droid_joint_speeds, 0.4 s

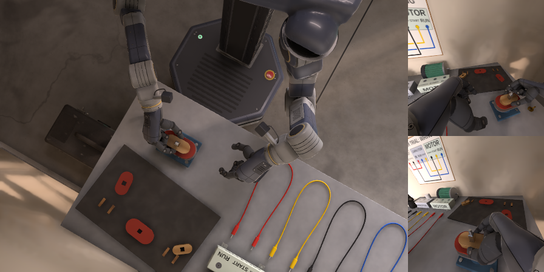R joints 55 21 -87 114 25 -57 58, 436 35 91, 0 72 -69, 100 0 0, 19, tips 15 23 124, 15 68 125, 6 45 63, -10 43 56, -22 41 51. L joints 50 24 -24 126 56 -106 25, 405 194 191, 1 -59 -81, -100 -2 0, 37, tips 15 -11 125, 15 -83 126, 6 -44 74, -10 -40 66, -21 -40 59. Torso joints 598. Base. Camera 495 170 1440, -9 -5 -99, -49 87 0

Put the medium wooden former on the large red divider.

[-0.03, 0.05, 0.06, 0.05, 0.05, -0.06, 0.02, 0.95, -0.004, -0.050, 0.014, -0.006, 0.049, 0.017, 0.000, 0.000, 0.000, 0.000, 0.000, 0.000, 0.000, 0.000, 0.000, 0.00, 0.00, 0.00, 0.00, 0.00, 0.00, 0.00, 0.61, 0.000, 0.000, 0.000, 0.000, 0.000, 0.000, 0.000, 0.000, 0.000, 0.000, 0.000, 0.000, 0.000, 0.000, 0.000, 0.000, 0.000, 0.000, 0.000]
